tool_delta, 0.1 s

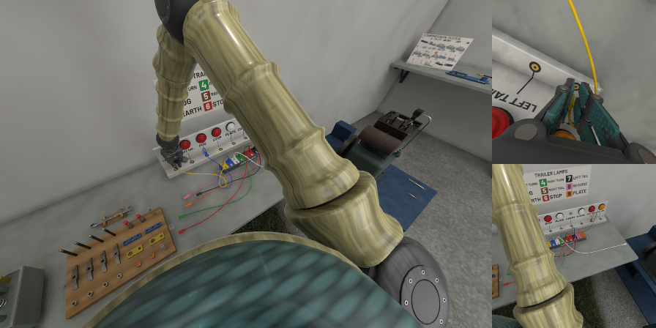R -374 659 572, -23 95 22, -69 0 -72, 11. Base. Head -26 49. Camera 746, 0 75 66, 100 0 0

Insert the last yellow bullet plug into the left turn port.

R503505512500500500489 B500500500 E501500
